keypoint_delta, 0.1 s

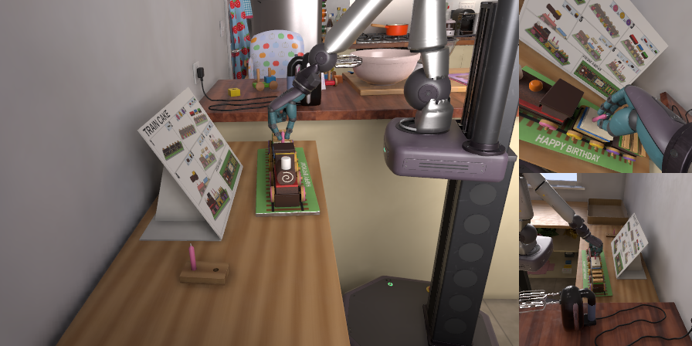R 53 357 1079, 2 100 0, -100 2 8, 3, tips 15 36 125, 24 56 126, 7 52 126, -10 40 63, -21 39 57. Base. Camera 494, -2 40 92, 100 4 0

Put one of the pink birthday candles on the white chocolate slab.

R500501500506499500494499501t500496500i500504500m500504500r500500500l501500501 B500500500
